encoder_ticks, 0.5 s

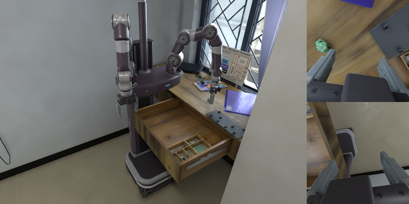R joints 24 -4 30 135 0 19 -25, 256 -276 1065, 1 0 -100, 0 -100 0, 94. L joints 43 21 40 108 3 12 -5, 280 388 961, 0 -2 -100, 66 -75 1, 94. Torso joints 824. Base. Camera 1100 -587 1696, -73 42 -54, 50 87 -1
2325,2006,2388,3582,2051,2259,1768,94,2533,2282,2505,3277,2084,2183,1994,94,824,0,0,2048

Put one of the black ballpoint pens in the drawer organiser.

2324,2005,2388,3583,2047,2258,1772,94,2869,2275,2503,3288,2035,2177,1968,94,824,0,0,2048
